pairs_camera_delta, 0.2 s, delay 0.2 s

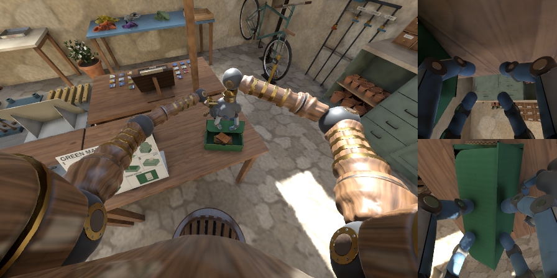R 99 -95 811, 1 53 85, 75 -56 34, 68, tips 0 -44 179, 44 -1 179, 0 44 179, -45 -1 179. L 151 -148 1019, 71 43 55, -45 -33 83, 60, tips 0 40 179, 39 0 179, 0 -40 179, -39 0 179. Base. Camera 1626, 0 -56 -83

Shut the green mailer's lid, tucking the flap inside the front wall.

R: position x=+0 y=-10 z=-4 rotation rx=+0.0 ry=-0.1 rz=+0.0 grip=-2 thumb thumb_x=+0 thumb_y=+0 thumb_z=+0 index index_x=-2 index_y=+0 index_z=-1 middle middle_x=-1 middle_y=-2 middle_z=+0 ring ring_x=+1 ring_y=+2 ring_z=+0 | L: position x=-76 y=-29 z=-27 rotation rx=+0.2 ry=-7.6 rz=+3.8 thumb thumb_x=+0 thumb_y=+0 thumb_z=+0 index index_x=+0 index_y=+0 index_z=+0 middle middle_x=+0 middle_y=+0 middle_z=-1 ring ring_x=+0 ring_y=+0 ring_z=+0 | base forward=+0 left=+0 turn_left=+0.0
